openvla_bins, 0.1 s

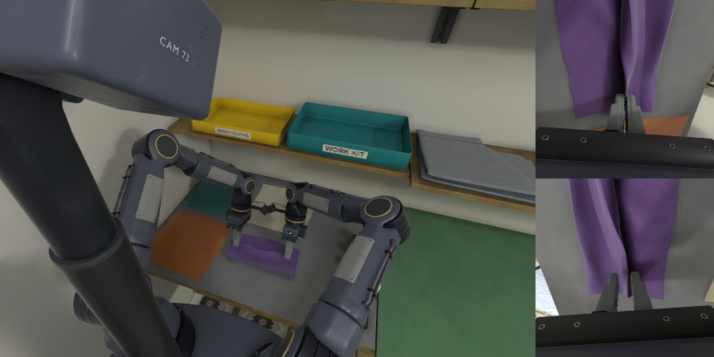R 71 257 955, -14 95 30, 30 -25 92, 17. L -110 225 991, -13 95 30, -30 25 -92, 2. Base. Camera 819, 1 -78 -62

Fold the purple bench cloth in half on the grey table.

128 127 129 128 128 128 115 128 127 129 128 129 129 98 128 128 128
